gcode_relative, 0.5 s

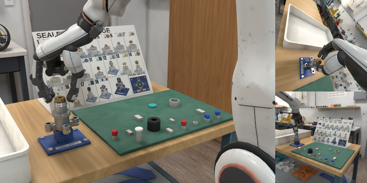R 621 51 144, 14 -5 -99, 66 75 6, 34, tips 22 39 177, 34 94 178, 9 94 177, -14 57 94, -30 56 84. Base. Camera -97 340 406, 75 -57 -32, -61 -79 0

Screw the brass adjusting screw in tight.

G91 G1 X0.8 Y-0.7 Z0.3 A-0.3 B0.2 C40.6 S26.6
M100 (thumb) 0.1 4.8 0.0
M100 (index) 0.0 -3.4 0.0
M100 (middle) 0.0 -3.2 0.2
